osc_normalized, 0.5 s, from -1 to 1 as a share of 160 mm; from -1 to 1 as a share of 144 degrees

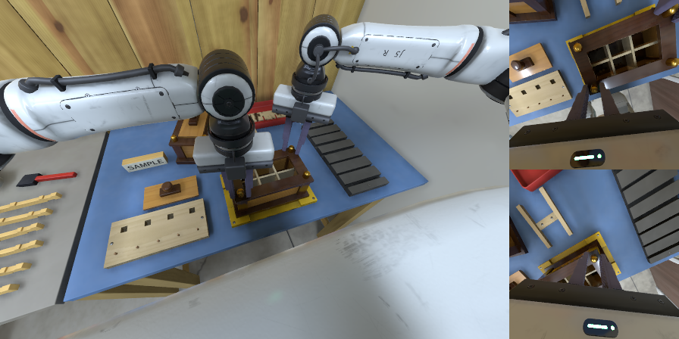R 431 -238 978, 0 0 -100, -64 -77 -1, 27. L 338 -55 977, 0 0 -100, -22 -97 0, 27. Base. Head -19 54. Camera 139 -24 1341, 56 -19 -81, -32 -95 0

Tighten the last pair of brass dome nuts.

[0.001, 0.001, -0.004, -0.002, 0.001, 0.220, 0.99, 0.003, 0.001, 0.000, 0.000, 0.000, 0.220, 1.00, 0.000, 0.000, 0.000, 0.000, 0.000]
